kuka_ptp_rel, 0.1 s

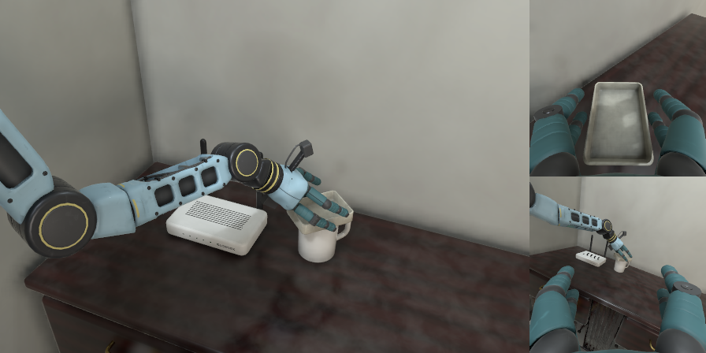R joints -31 26 -8 114 114 -46 -28, 350 -79 225, 46 88 -7, 86 -43 26, 112, tips 19 -66 131, 19 66 131, -19 66 131, -19 -66 131. L joints 14 -6 21 77 12 -40 61, 625 312 124, 79 1 -62, 1 -100 0, 93, tips 19 56 132, 19 -53 133, -19 -53 133, -19 53 133. Torso joints 618. Camera 226 -378 727, 31 76 -57, 93 -37 0

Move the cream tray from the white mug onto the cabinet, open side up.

L: GRIP(103.4)
